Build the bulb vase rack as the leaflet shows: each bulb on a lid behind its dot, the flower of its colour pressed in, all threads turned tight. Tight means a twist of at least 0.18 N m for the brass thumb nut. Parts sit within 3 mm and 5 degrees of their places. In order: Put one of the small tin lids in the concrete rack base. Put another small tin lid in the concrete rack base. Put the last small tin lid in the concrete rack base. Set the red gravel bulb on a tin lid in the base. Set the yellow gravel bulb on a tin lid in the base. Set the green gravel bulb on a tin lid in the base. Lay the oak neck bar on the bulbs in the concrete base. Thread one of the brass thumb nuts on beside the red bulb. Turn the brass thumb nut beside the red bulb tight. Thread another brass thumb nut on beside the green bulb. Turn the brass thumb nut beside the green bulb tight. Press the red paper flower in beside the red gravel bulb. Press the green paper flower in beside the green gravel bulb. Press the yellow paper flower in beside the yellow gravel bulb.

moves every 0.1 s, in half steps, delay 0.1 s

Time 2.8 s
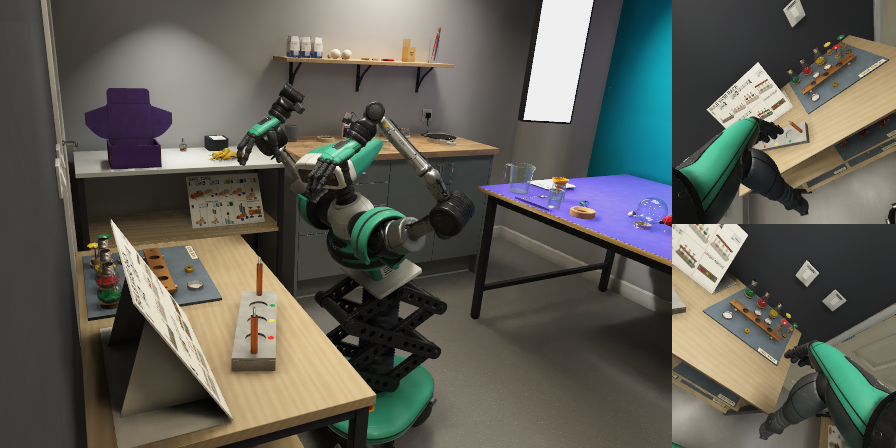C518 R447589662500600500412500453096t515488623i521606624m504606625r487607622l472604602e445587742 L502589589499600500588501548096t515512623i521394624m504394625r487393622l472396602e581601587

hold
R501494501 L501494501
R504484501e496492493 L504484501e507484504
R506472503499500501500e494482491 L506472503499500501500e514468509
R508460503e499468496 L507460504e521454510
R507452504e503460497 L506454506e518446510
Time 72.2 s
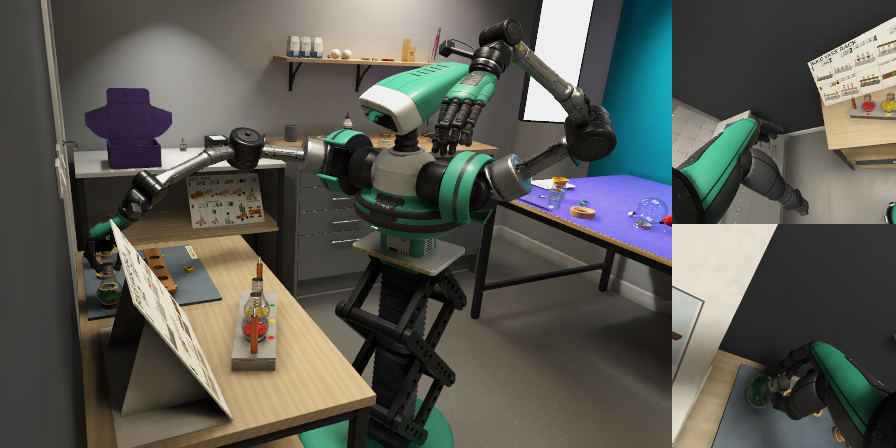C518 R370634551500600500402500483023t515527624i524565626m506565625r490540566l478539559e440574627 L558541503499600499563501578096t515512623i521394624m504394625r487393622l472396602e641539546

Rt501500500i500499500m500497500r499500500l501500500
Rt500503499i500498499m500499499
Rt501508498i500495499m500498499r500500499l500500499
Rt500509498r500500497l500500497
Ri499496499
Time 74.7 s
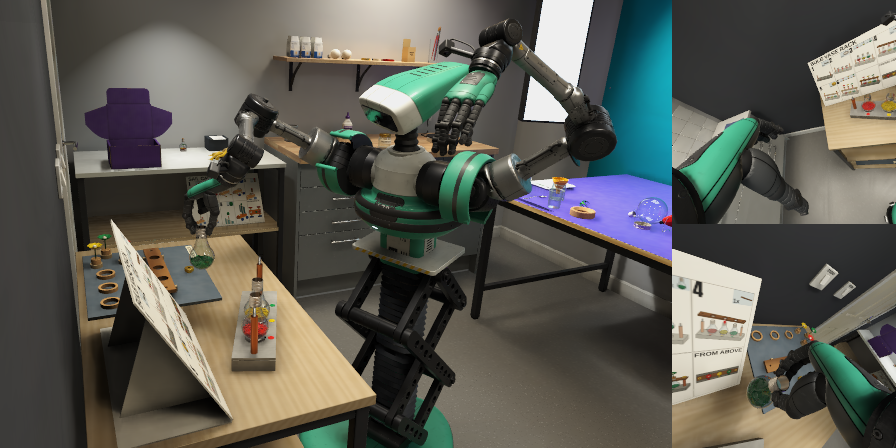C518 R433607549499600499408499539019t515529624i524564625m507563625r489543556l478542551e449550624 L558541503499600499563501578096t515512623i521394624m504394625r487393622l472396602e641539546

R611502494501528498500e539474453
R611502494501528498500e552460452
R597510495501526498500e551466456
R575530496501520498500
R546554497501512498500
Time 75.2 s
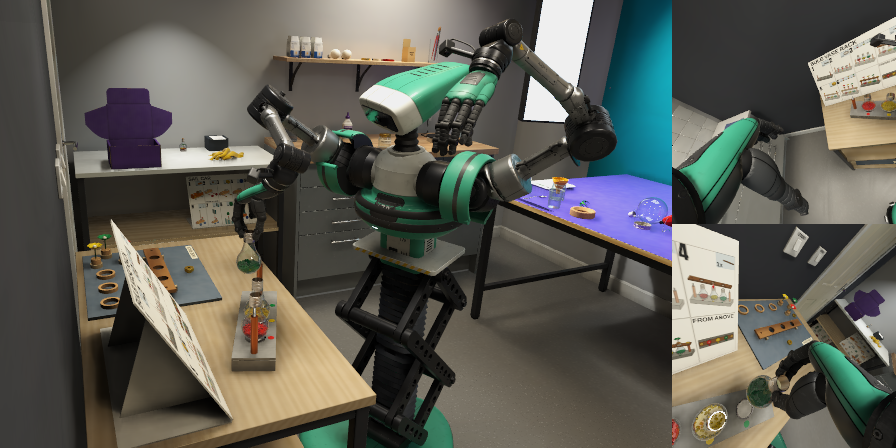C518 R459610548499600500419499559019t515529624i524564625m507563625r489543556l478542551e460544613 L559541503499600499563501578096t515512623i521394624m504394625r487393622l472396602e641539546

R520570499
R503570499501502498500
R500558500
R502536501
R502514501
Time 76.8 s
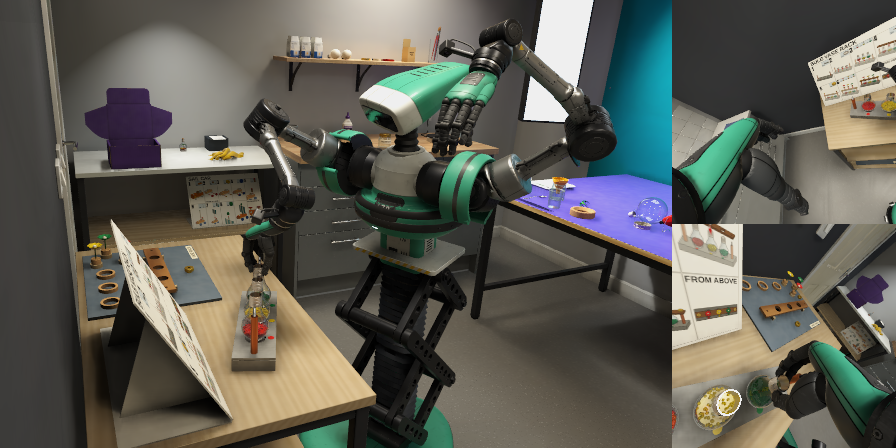C518 R461630549502600499421502561019t515529624i524564625m507563625r489543556l478542551e457552609 L558541503499600499563501578096t515512623i521394624m504394625r487393622l472396602e641539546

Rt500503500i500498500m500499500
Rt500499500i500501500m500501500
Rt500499500i500501500
Rt500498500i500502500m500502500
Rt500498500i500503500m500503500
Rt500495500i500505500m500506500r500499501l500499501
Rt500496500m500506500r500499502
Ri500503500r500500505l501498505
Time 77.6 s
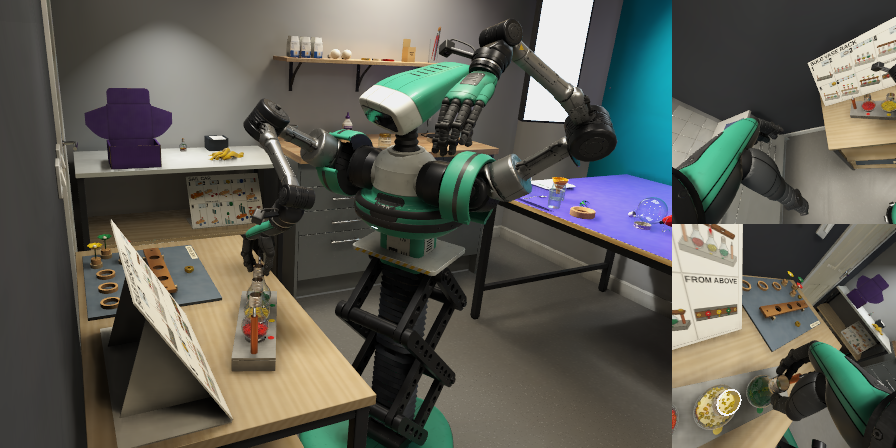C518 R461630549502600499421502561031t515523624i524570626m507570625r490542557l477541552e457552609 L558541503499600499563501578096t515512623i521394624m504394625r487393622l472396602e641539546

Rr500499504l501499504
Rr500499507
Rl501499503
Rr500499504
Rr500500502l501499503
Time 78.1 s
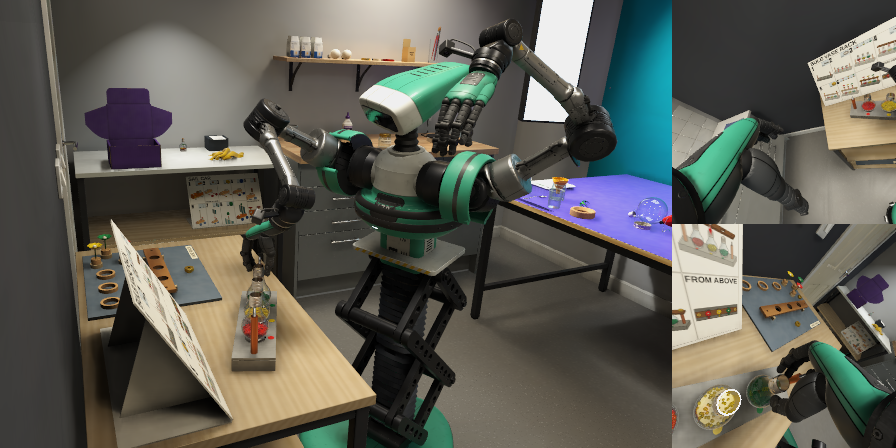C518 R461630549502600499421502561034t515522624i524571626m507571625r490540565l479539558e457552609 L558541503499600499563501578096t515512623i521394624m504394625r487393622l472396602e641539546

hold
R500494500t500497500i500503500m500503500
R500468500t500492500i500508500m500508500l500501501
R497444503500498500500t500489500i500510500m500510500e507472516
R481444514500492500500
R461464527500482500500
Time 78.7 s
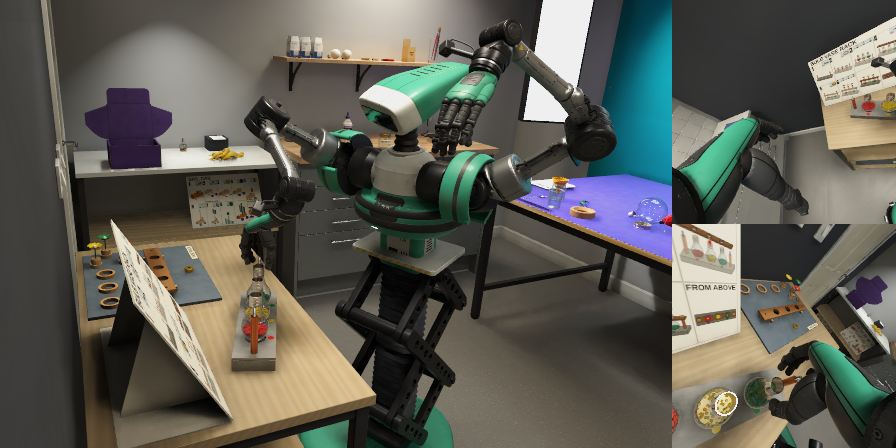C518 R460622549502600499420502560051t515514624i524580626m507580625r490541566l479539560e457547613 L558541503499600499563501578096t515512623i521394624m504394625r487393622l472396602e641539546

R434494544500472500500
R416520556502466501500
R410530562500462500500
R410532562499460502500
R412530561499460502500e453552608
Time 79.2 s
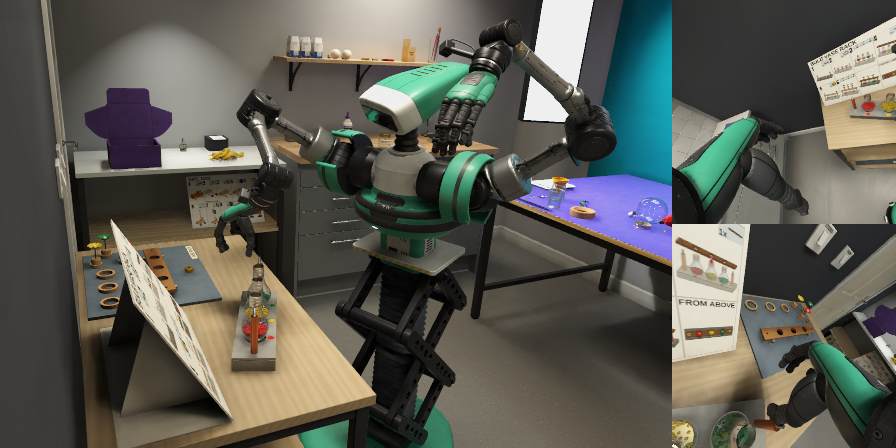C518 R440624562502600500406502535055t515511624i524582626m507582625r490541566l479539560e446549635 L558541503499600499563501578096t515512623i521394624m504394625r487393622l472396602e641539546

R412530561499460502500e455578615
R410532562499462502500e467590618
R408532562499462502500e485582611
R408532562499462502500e500574606
R408530562499462502500e511566600
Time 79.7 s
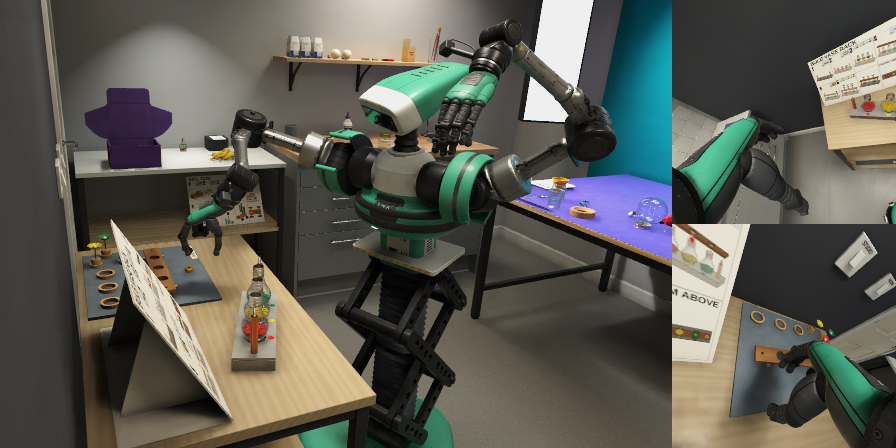C518 R416632577501600500400501499055t515511624i524582626m507582625r490541566l479539560e438570665 L558541503499600499563501578096t515512623i521394624m504394625r487393622l472396602e641539546

R410532562499462502500e520552584
R410532560499462502500e522542572
R414530558499464502500e524536557
R422528552499468502500e520528541
R444532537499476502500e512518522
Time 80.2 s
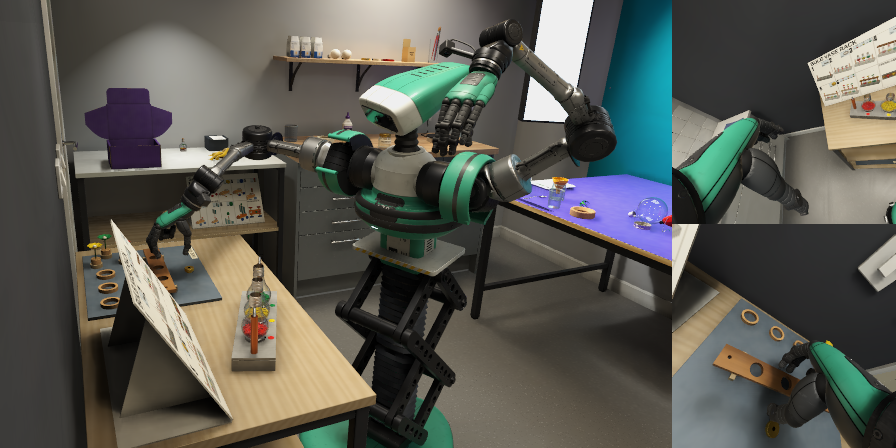C518 R392641592501600501406501465055t515511624i524582626m507582625r490541566l479539560e443581682 L558541503499600499563501578096t515512623i521394624m504394625r487393622l472396602e641539546

R468534521499486502500
R486524507
hold
R500500500498500499500
hold
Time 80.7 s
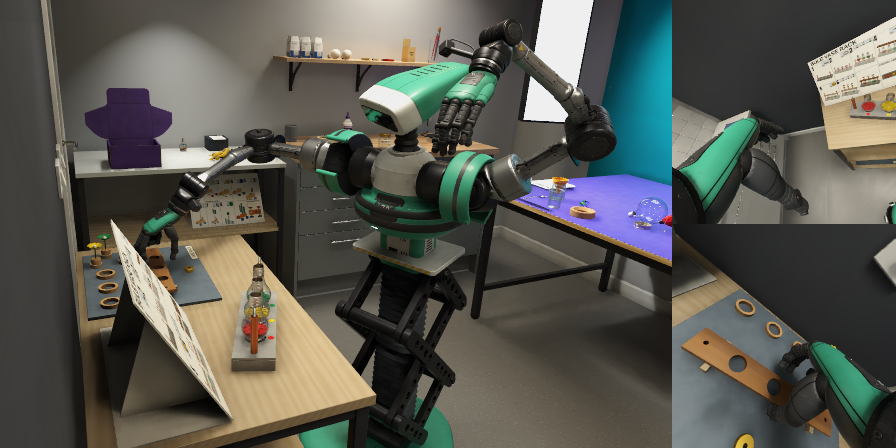C518 R385646596500600501410500457055t515511624i524582626m507582625r490541566l479539560e443582683 L558541503499600499563501578096t515512623i521394624m504394625r487393622l472396602e641539546

hold
R495516502
R492534503
R495540502
R500532500
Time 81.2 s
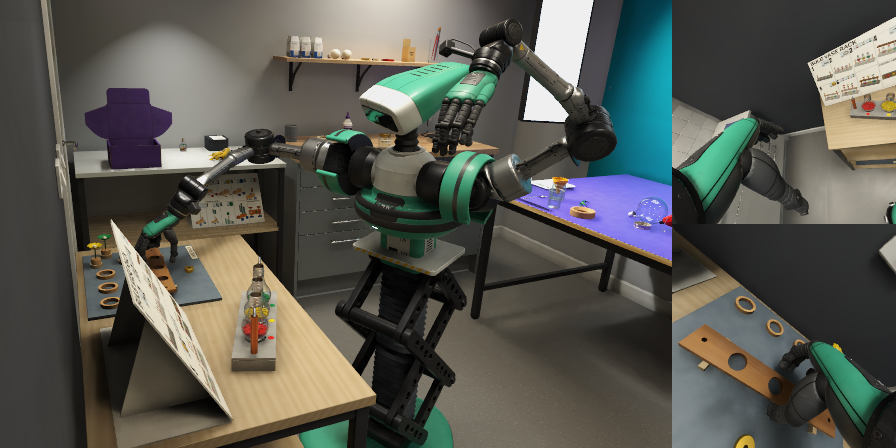C518 R384651597500600500410500457055t515511624i524582626m507582625r490541566l479539560e443583682 L558541503499600499563501578096t515512623i521394624m504394625r487393622l472396602e641539546

hold
R501504503
hold
hold
R500500500t500504500i500497500m500497500
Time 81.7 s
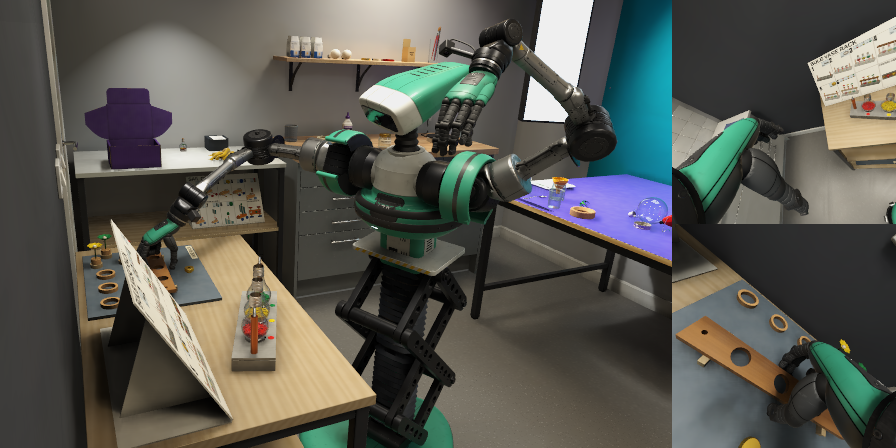C518 R384654597500600500410500457055t515511624i524582626m507582625r490541566l479539560e442583682 L558541503499600499563501578096t515512623i521394624m504394625r487393622l472396602e641539546

Rt500510500i500492500m500492500
Rt500512500i500488500m500488500
R500500500t501507499i499497499m500497499
Rt501515497i499494498m499495498r500500497l500500498
Rt502526493i498490497m499491496l501500497
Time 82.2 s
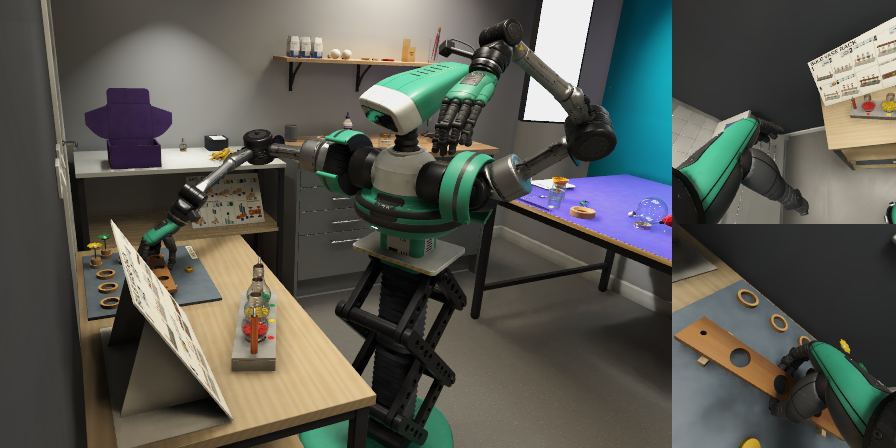C518 R384654597500600500410500457040t515520624i524575625m506575625r490541565l478539559e442583682 L558541503499600499563501578096t515512623i521394624m504394625r487393622l472396602e641539546

R500496500t502526493i499487498m499488497r500500497
R500484500t503527493i499485497m500486496r500500497l501501497
R500470500
R500454500r500500497l500500498
R501440498t502527492r500501497l500500498
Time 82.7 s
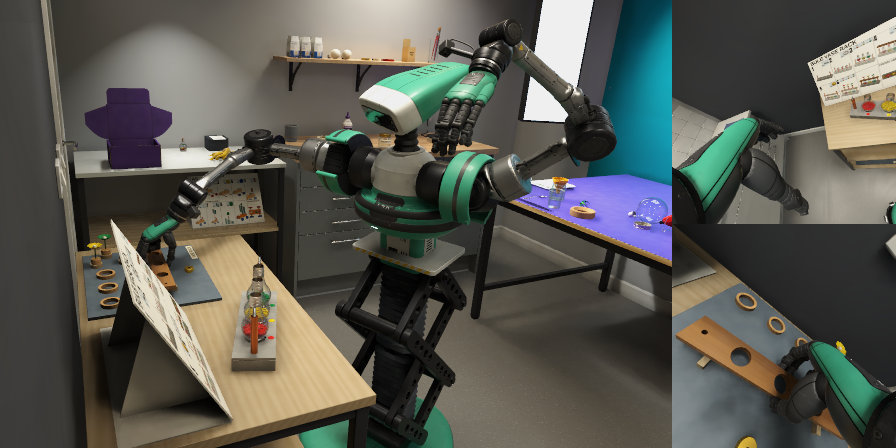C518 R384649597500600500410500457038t515521624i524574625m507574625r490541561l479540555e443583683 L558541503499600499563501578096t515512623i521394624m504394625r487393622l472396602e641539546

R501424498
R500412500r500501497l500501498
R501402498
R505402493
R525422476502504501500r500501499l500501499
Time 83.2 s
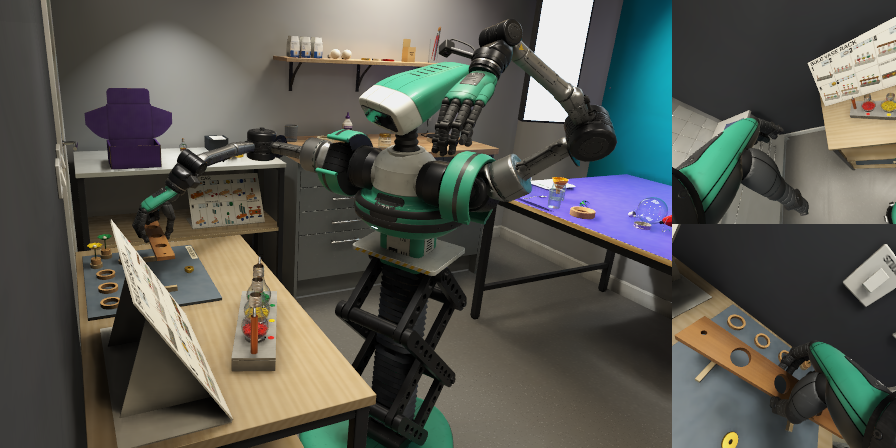C518 R385626596500600500410500457038t514521624i524574625m507574625r490542557l478541552e444581685 L558541503499600499563501578096t515512623i521394624m504394625r487393622l472396602e641539546

R545450458502506501500
R564474440500508500500e488472467
R575486429500510500500
R580490427500512500500
R582496428501510498500
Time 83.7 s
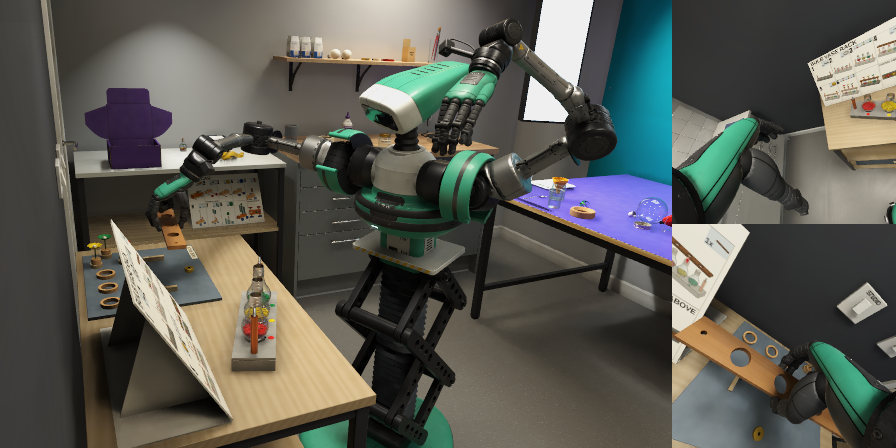C518 R402618582499600500406500465038t514521624i524574625m507574625r490542557l478542551e440574675 L558541503499600499563501578096t515512623i521394624m504394625r487393622l472396602e641539546

R581492425500510500500
R578494426500510500500e487462421
R578492426500510500500e492458419
R580492427501510498500
R580490427499510497500
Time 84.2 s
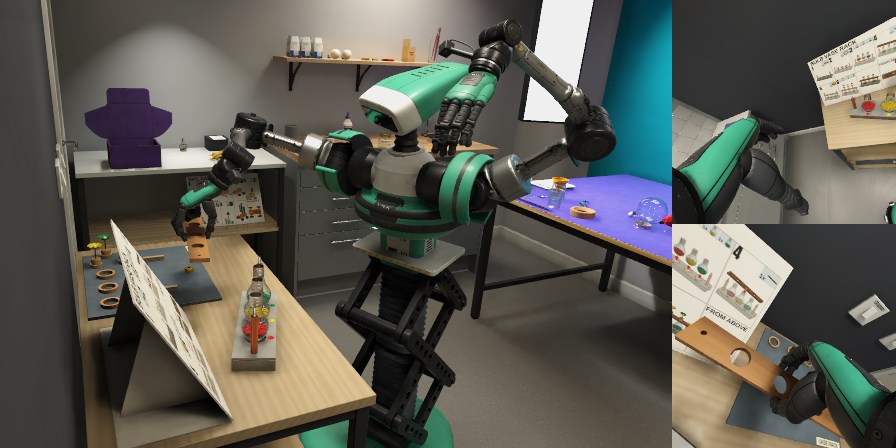C518 R424616562500600500404500474038t514521624i524574625m507574625r490542557l478542551e438565654 L558541503499600499563501578096t515512623i521394624m504394625r487393622l472396602e641539546

R580492427500510500500
R580492427500510500500
R580492427500510500500
R580492427498510499500e529480404
R580494427498510499500e538480403
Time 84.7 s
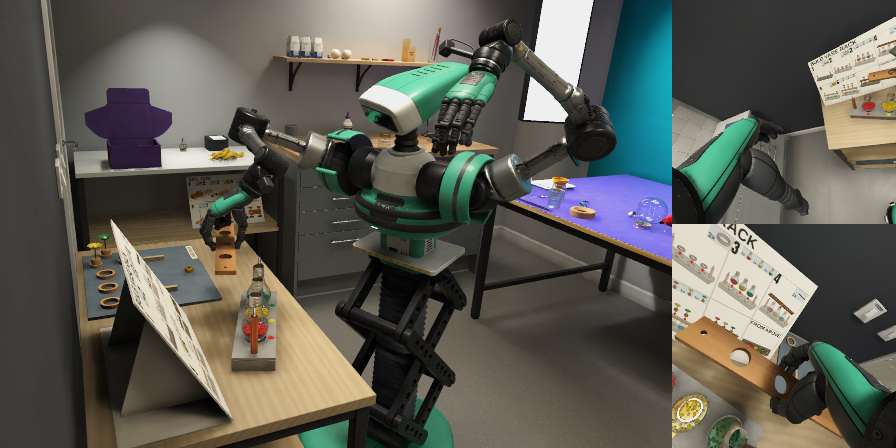C518 R446614544500600500401500483038t514521624i524574625m507574625r490542557l478542551e443559629 L558541503499600499563501578096t515512623i521394624m504394625r487393622l472396602e641539546

R577492428500510500500
R573496433500510500500
R555512451
R534530471498504499500
R513540488
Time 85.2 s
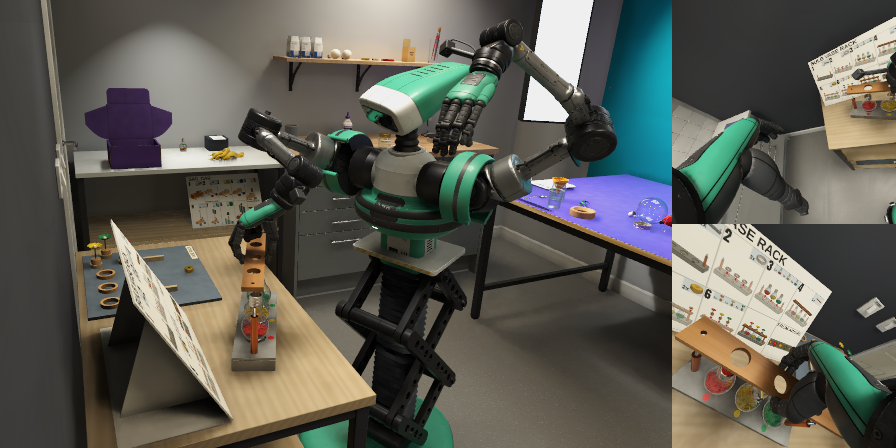C518 R463617529500600500400500491038t514521624i524574625m507574625r490542557l478542551e453559609 L559541503499600499563501578096t515512623i521394624m504394625r487393622l472396602e641539546

R503540499
R499524502
hold
R500500500
hold
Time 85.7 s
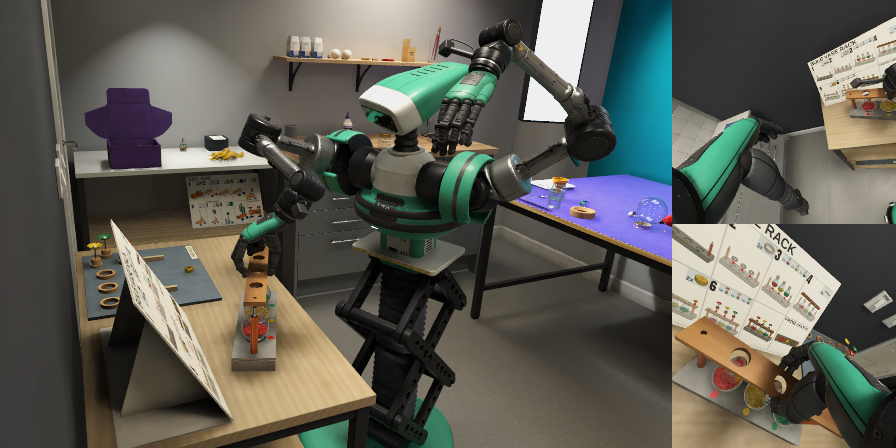C518 R463622529500600500400500491038t514521624i524574625m507574625r490542557l478542551e453561608 L558541503499600499563501578096t515512623i521394624m504394625r487393622l472396602e641539546

hold
hold
R498508504
R499516508501502498500
R500514506
hold
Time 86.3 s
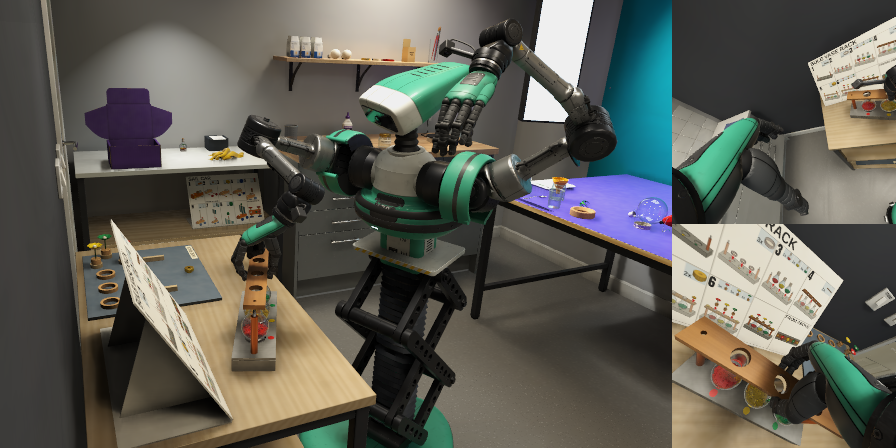C518 R463625530501600500400501492038t514521624i524574625m507574625r490542557l478542551e452562608 L558541503499600499563501578096t515512623i521394624m504394625r487393622l472396602e641539546

R499498502
hold
R500498500
R500504500
R500508500
R500512500
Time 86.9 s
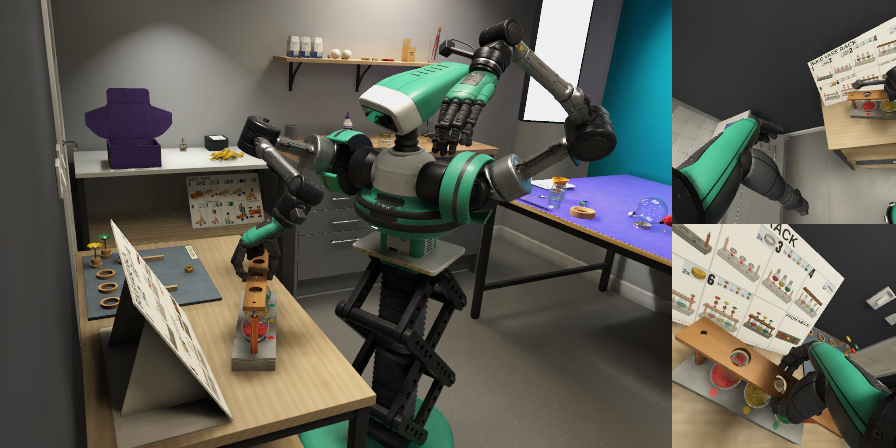C518 R463626530501600500400501492038t514521624i524574625m507574625r490542557l478542551e452563608 L558541503499600499563501578096t515512623i521394624m504394625r487393622l472396602e641539546

R500514500
R499520502
R499522502
R500514500
hold
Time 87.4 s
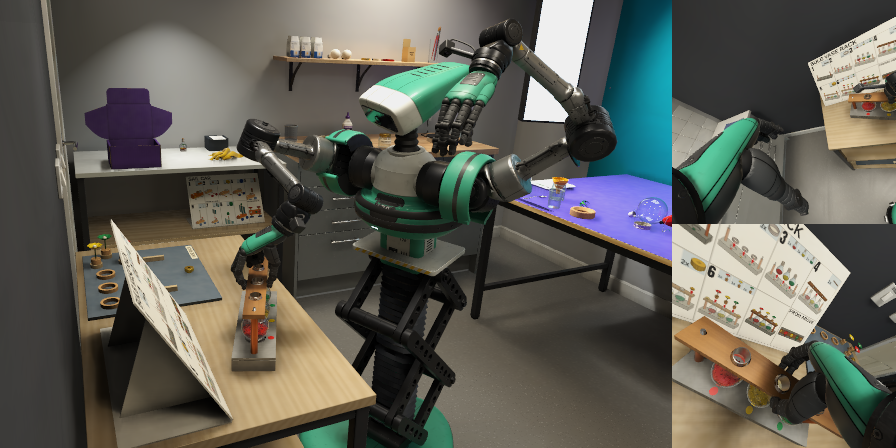C518 R463631530501600500400501492038t514521624i524574625m507574625r490542557l478542551e452565608 L558541503499600499563501578096t515512623i521394624m504394625r487393622l472396602e641539546

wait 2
Rt502514497i499493499m500493498
Rt499500500i500499500m500499500
Rt500499500i500501500m500501500
Rt500499500i500502500m500502500
Rt500499500i500503500m500502500
Rt500498500i500503500m500503500
Rt500493500i500505500m500506500r500499502l500499501
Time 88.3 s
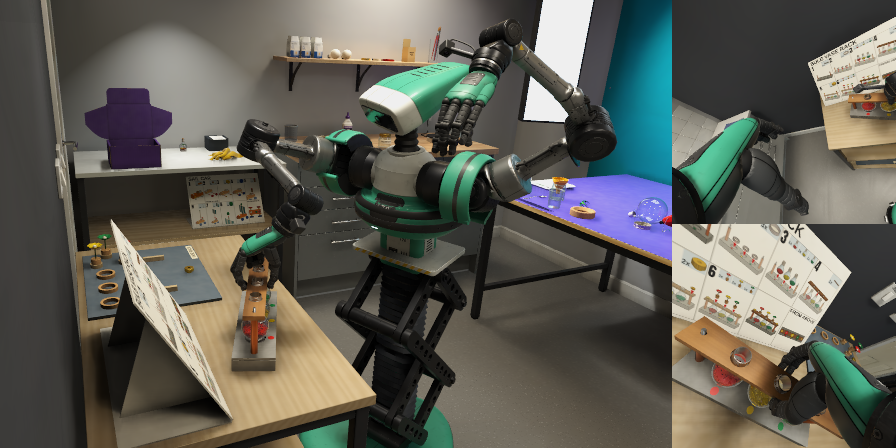C518 R463631530501600500400501492044t514518624i524577625m507577625r490542557l478542551e452565608 L558541503499600499563501578096t515512623i521394624m504394625r487393622l472396602e641539546

Ri500503500m500504500r500498506l501498505
Rt501496500i500502500l500499503
Rl501498503
Rr500500502l501499503
Rr500500502l501499503
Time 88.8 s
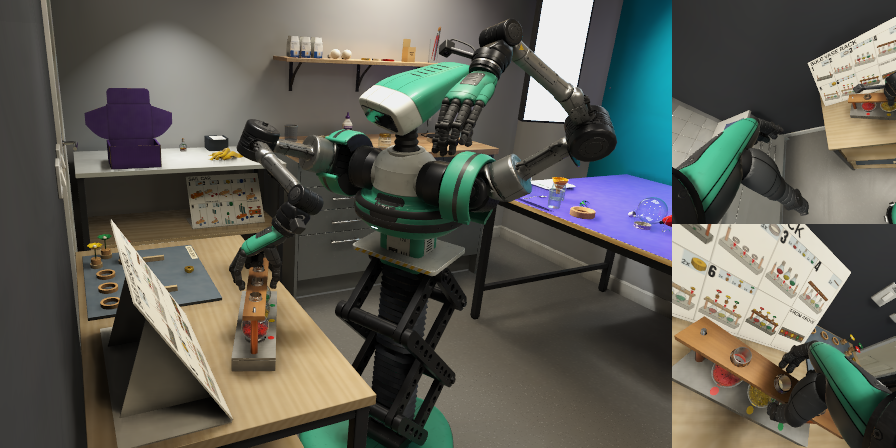C518 R463631530501600500400501492054t515512624i524581625m507581625r490540562l478539556e452565608 L558541503499600499563501578096t515512623i521394624m504394625r487393622l472396602e641539546

Rr500500502
Rr500500502l500500502
Rr500500502
R499484502t500505500i500495500m500496500
R500458500
R498436504t500505500i500495500m500495500
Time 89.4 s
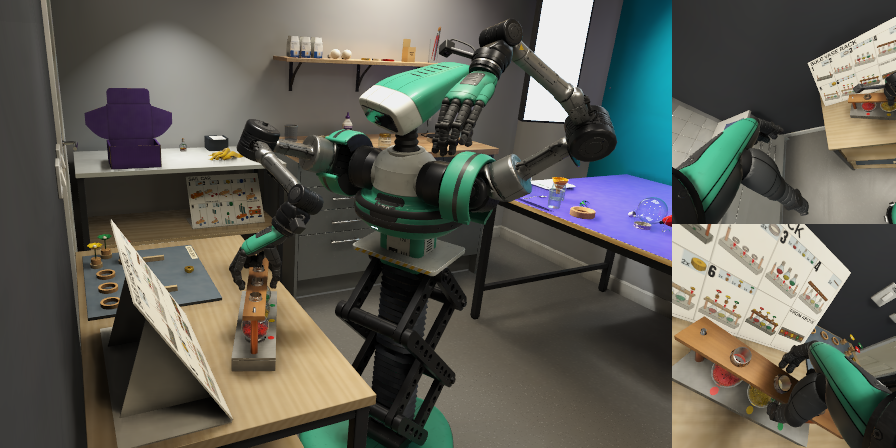C518 R463628530501600500400501492050t515514624i524578625m507579625r490540566l479539559e452563608 L558541503499600499563501578096t515512623i521394624m504394625r487393622l472396602e641539546

R494430508t500504500i500495500m500496500
R481446525500494500500t500504500m500496500
R462480551500490500500t500504500m500496500
R449510572500486500500t500506500i499497500r500500499
R441522580500484500500t500501500i499500500r499500500
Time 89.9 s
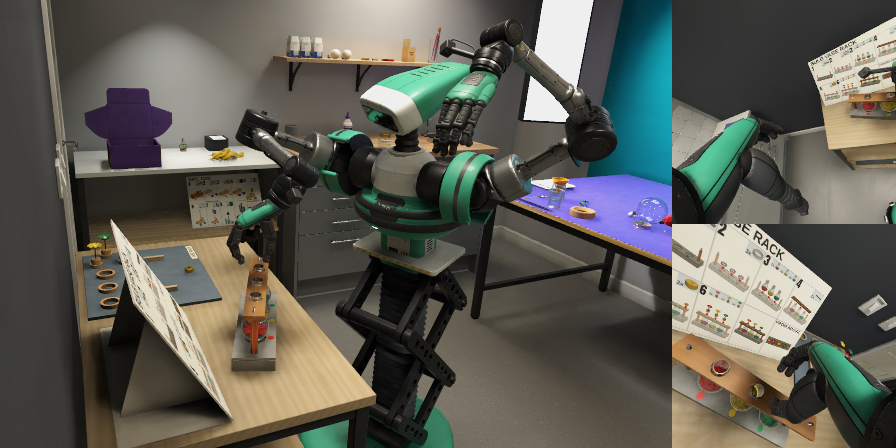C518 R457617537501600500401501487037t515520624i524572625m507573625r490540566l479539559e446559621 L559541503499600499563501578096t515512623i521394624m504394625r487393622l472396602e641539546

R441528582502484501500t500506499i500497500m499497500r500500499
R441528582502484501500t500499500i500501500m500500501r500500501e473514603
R441528580500484500500e479520608
R441526582500484500500i500502500
R440528583502484501500m500501500
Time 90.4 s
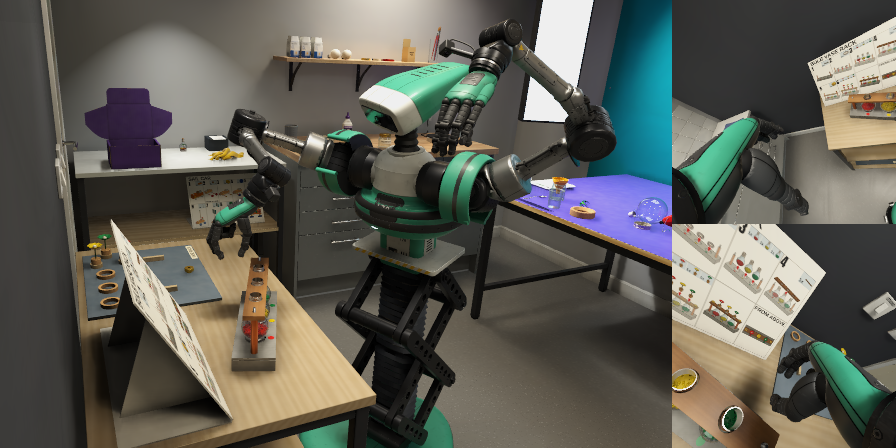C518 R440624558500600500404500472034t515522624i523572625m507572626r490540566l479539559e438565650 L558541503499600499563501578096t515512623i521394624m504394625r487393622l472396602e641539546

R441528582502486501500
R441528580500486500500
R441528582500484500500
R441528582500484500500
R441528582500484500500
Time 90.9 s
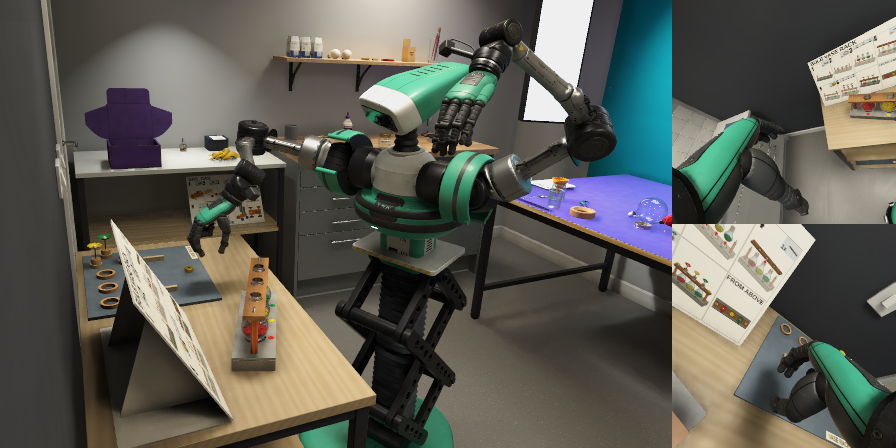C518 R423632579500600500409500458035t515522624i523572625m507573626r490540566l479539559e441578678 L558541503499600499563501578096t515512623i521394624m504394625r487393622l472396602e641539546

R441528582500486500500
R439526581500486500500
R444528574500486500500
R453530563502488501500
R468538545502490501500
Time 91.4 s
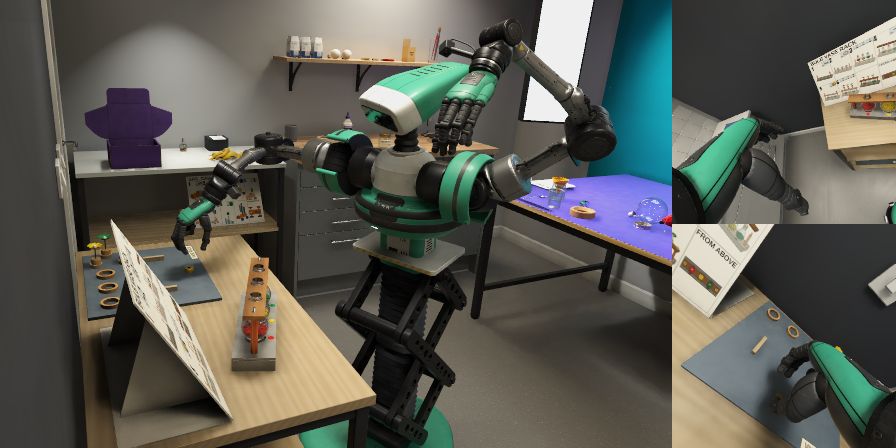C518 R407639600500600500416500446035t515522624i523572625m507573626r490540566l479539559e451588696 L558541503499600499563501578096t515512623i521394624m504394625r487393622l472396602e641539546

R485546522
R498540506
R500520500e501506498
Re502508501
hold
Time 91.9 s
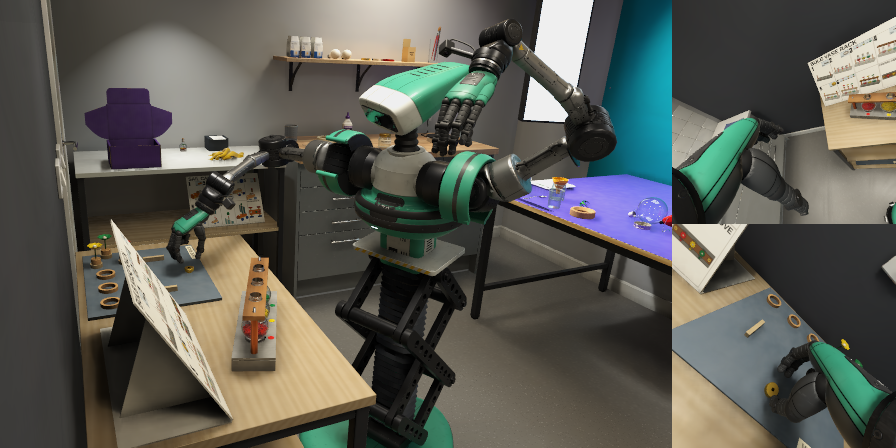C518 R404648604500600501418501443035t515522624i523572625m507573626r490540566l479539559e453590698 L558541503499600499563501578096t515512623i521394624m504394625r487393622l472396602e641539546

hold
hold
R498518504
R497536507
R497542507
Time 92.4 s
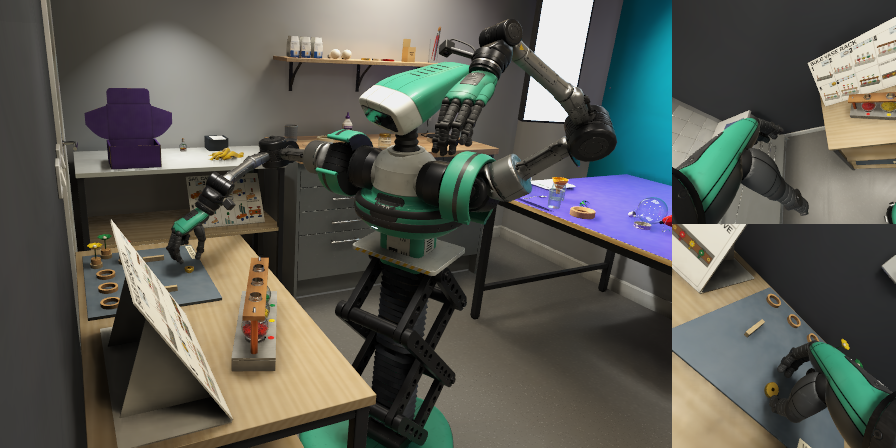C518 R403650604500600501417501444035t515522624i523572625m507573626r490540566l479539559e453590698 L558541503499600499563501578096t515512623i521394624m504394625r487393622l472396602e641539546

R500534504
R500518500
R501506498
hold
hold
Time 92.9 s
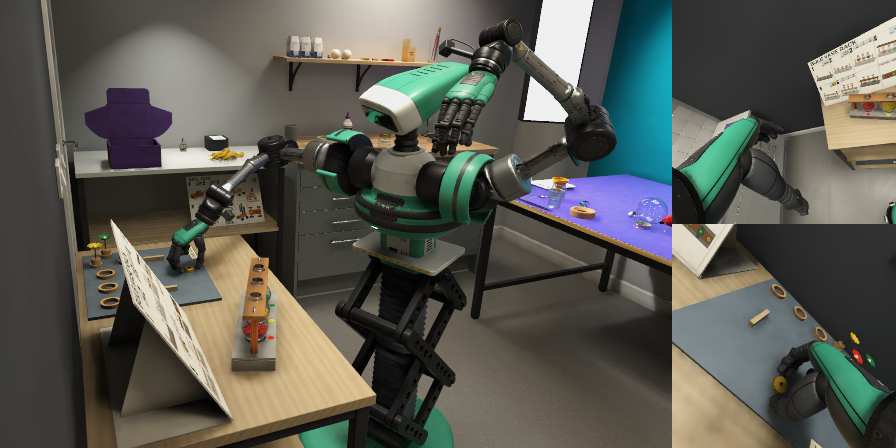C518 R403656605500600501417500444035t515522624i523572625m507573626r490540566l479539559e452590697 L558541503499600499563501578096t515512623i521394624m504394625r487393622l472396602e641539546

Rt500503500i500497500m500496500
Rt500508500i500492500m500491500
Rt500509500i500491500m500491500
Rt500505499i500498500m500498499r500500499
Rt500509498i500497499m500496498r500500497l500501498
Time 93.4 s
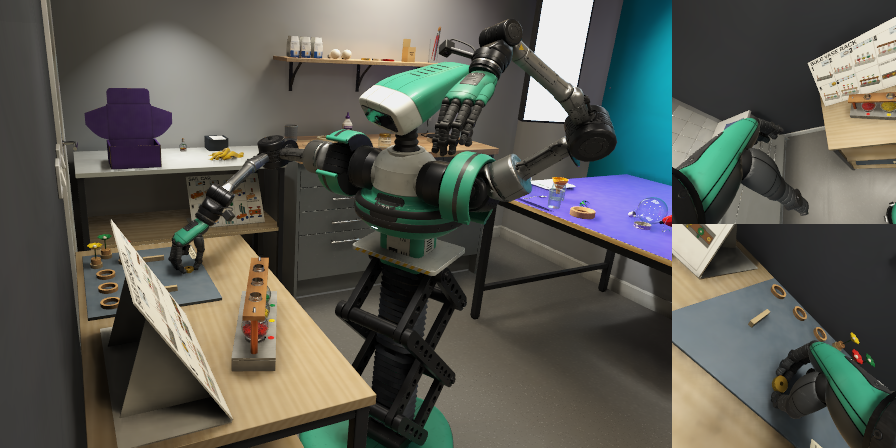C518 R403656605500600501417500444021t515529624i524565626m507565626r490540566l479539559e452590697 L558541503499600499563501578096t515512623i521394624m504394625r487393622l472396602e641539546

Rt501511497i499496499m499495498l501500497
R500498500t501509498i499495499r500500497l501501497
R500486500t501509498i499494499m500494498r500500497l501501497
R500470500r500500497
R500454500t501510497r500500497l500500498
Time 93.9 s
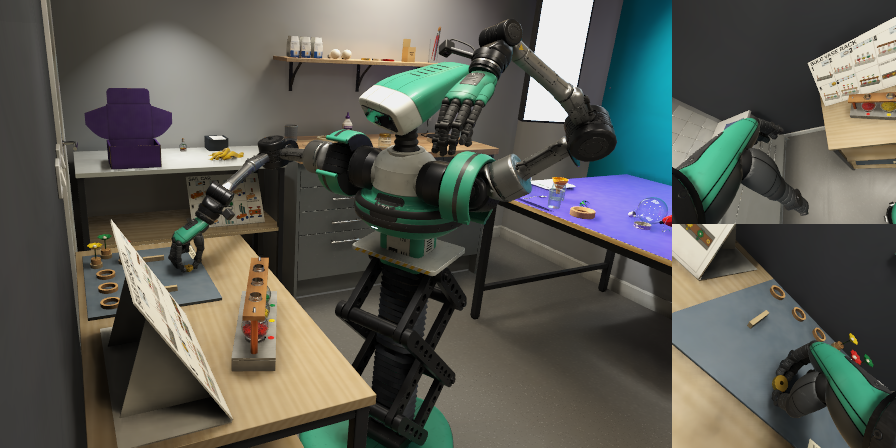C518 R403653605500600501417500444019t515530624i523565625m506564625r490540561l479540555e453590698 L558541503499600499563501578096t515512623i521394624m504394625r487393622l472396602e641539546

R500448500r500500497l500500498
R502464501
Rr500501497l500501498
hold
R498500499
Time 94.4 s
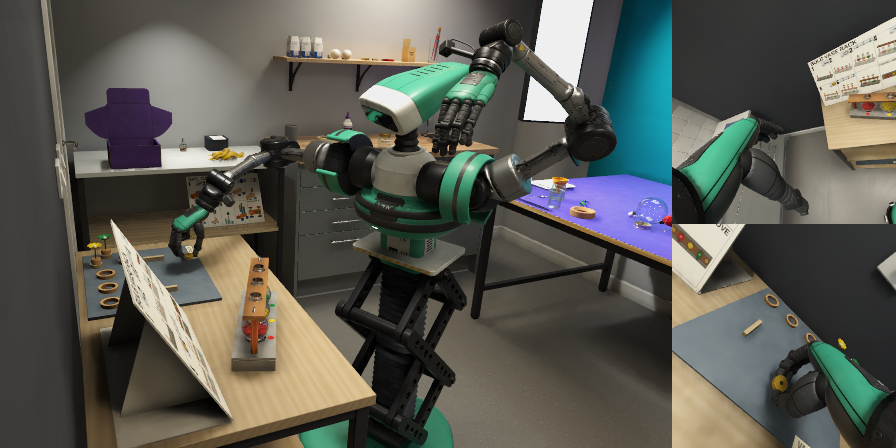C518 R403646605500600501417500444019t515530624i523565626m507564625r490541557l479541552e454590699 L558541503499600499563501578096t515512623i521394624m504394625r487393622l472396602e641539546

Ri499494498r500501499l500501499
B502505498
B507515494
Rr499501499 B512526489
B516535485
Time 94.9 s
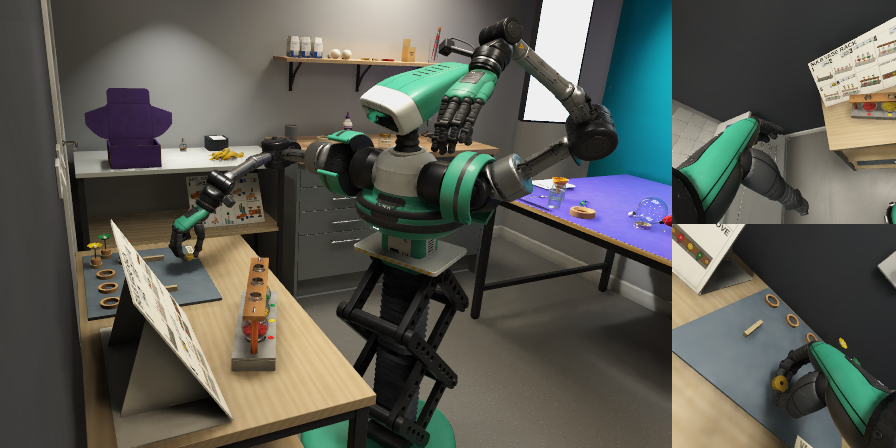C518 R405647603500600500416500445019t515530624i523564625m507564625r490542556l478542551e458590694 L558540499500600498564501577096t515512623i521394624m504394625r487393622l472396602e642539539

B519544481
B523551478
B526556475
B527559474
B528560473
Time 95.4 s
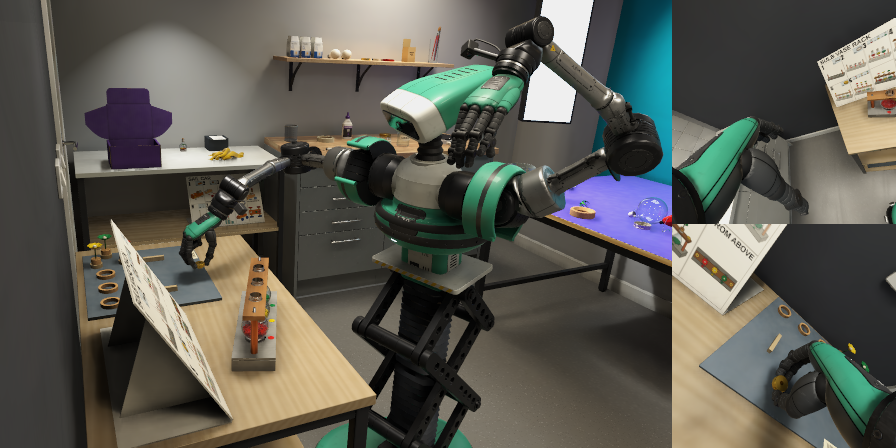C518 R417646588500600500412500452019t515530624i523564625m507564625r490542556l478542551e477590675 L561541471499600499570501571096t515512623i521394624m504394625r487393622l472396602e648539505

B528560473
B527558475
B524554477
B522548479
B518540482
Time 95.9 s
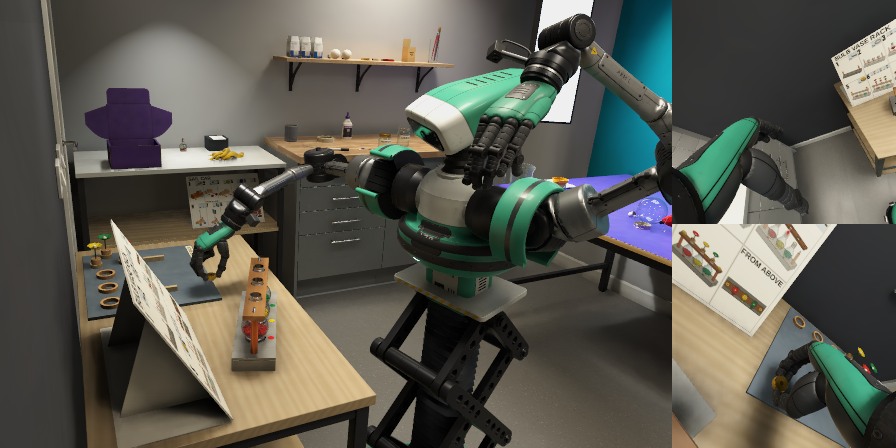C518 R428646570500600501408500460019t515530624i523564625m507564625r490542556l478542551e495590653 L561541440499600500577501564096t515512623i521394624m504394625r487393622l472396602e650539468

B514530487
B509520491
B504510496
hold
hold
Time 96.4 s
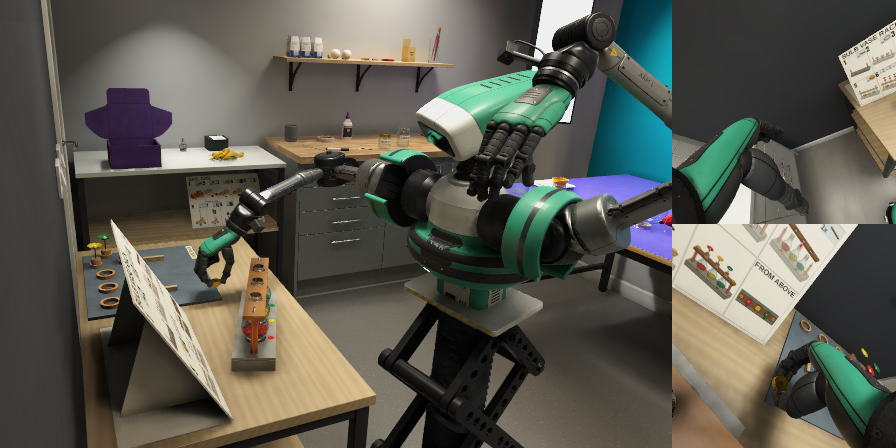C518 R431646565500600501407500463019t515530624i523564625m507564625r490542556l478542551e501590645 L561541431499600500578501562096t515512623i521394624m504394625r487393622l472396602e651539456

hold
hold
hold
hold
hold
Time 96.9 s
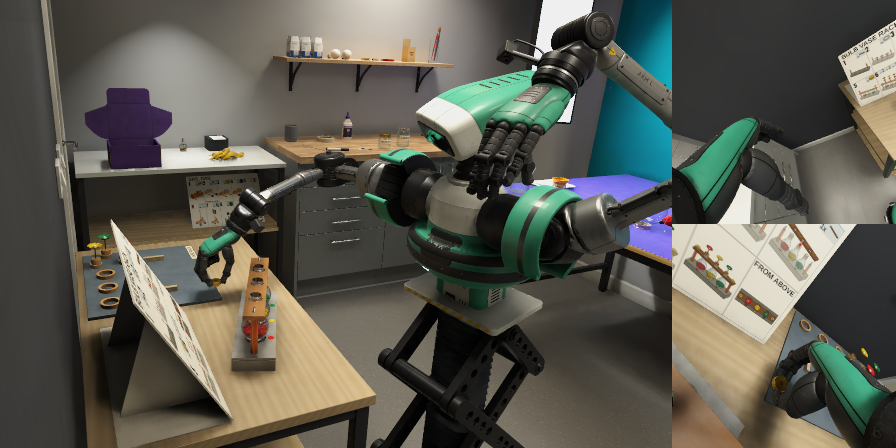C518 R431646565500600501407500463019t515530624i523564625m507564625r490542556l478542551e501590645 L561541431499600499578501562096t515512623i521394624m504394625r487393622l472396602e651539456

hold
hold
R500470500
R500440498
R504424490
